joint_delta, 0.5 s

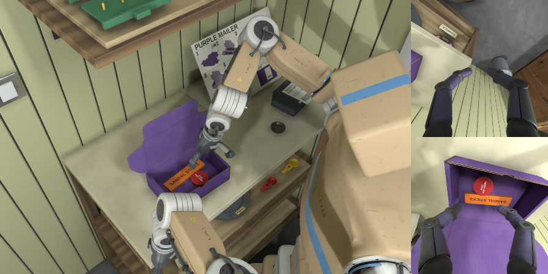R joints 122 20 -121 112 -70 7 122, 415 -232 116, 22 -15 -96, 58 82 0, 66, tips 0 -41 146, 0 42 146. L joints 111 11 -111 81 -69 13 69, 483 127 113, 17 -6 -98, 6 100 -5, 27, tips 0 22 146, 0 -22 147. Torso joints 484. Base. Camera 317 525 1053, 8 -67 -74, -99 -11 0

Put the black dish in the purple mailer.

R499513515493489515479499i500500500 L502499501500499501501501t500500500i500499500 T501 B500500500
